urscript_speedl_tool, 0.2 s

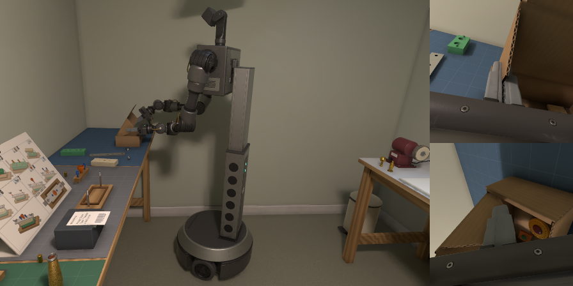R -554 483 1896, -74 62 -25, 59 79 20, 0. L -540 479 1674, -99 5 -16, -16 -2 99, 2. Base. Camera 596, 2 31 95, 100 -6 0

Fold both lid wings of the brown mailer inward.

speedl(in_tool([0.087, -0.059, -0.069, 0.00, -0.03, -0.02]), a=5) # right
rq_move(220) # right
speedl(in_tool([-0.004, 0.000, -0.001, -0.01, 0.04, 0.04]), a=5) # left
rq_move(255) # left
set_base([0.000, 0.000, 0.00])
